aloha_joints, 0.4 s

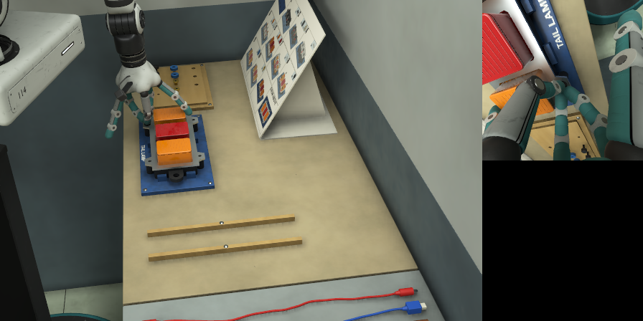R joints -66 43 129 -35 5 -24, 224 336 58, 7 2 -100, -57 82 -2, 1, tips 0 -8 145, 98 -32 142, 6 6 145, -7 6 145, -98 -32 140. Torso joints 858. Base. Camera 802 -985 901, -21 80 -57, 97 23 -3
[-1.151, 0.755, 2.260, -0.614, 0.093, -0.423, 0.01, 0.000, -0.008, 0.145, 0.098, -0.032, 0.142, 0.006, 0.006, 0.145, -0.007, 0.006, 0.145, -0.098, -0.032, 0.140, 0.858, 0.000, 0.000, 0.000]

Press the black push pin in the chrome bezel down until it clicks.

[-1.148, 0.727, 2.272, -0.506, 0.109, -0.533, 0.00, 0.000, 0.000, 0.140, 0.100, -0.032, 0.141, -0.001, 0.000, 0.140, 0.000, 0.000, 0.140, -0.089, -0.029, 0.145, 0.858, 0.000, 0.000, 0.000]
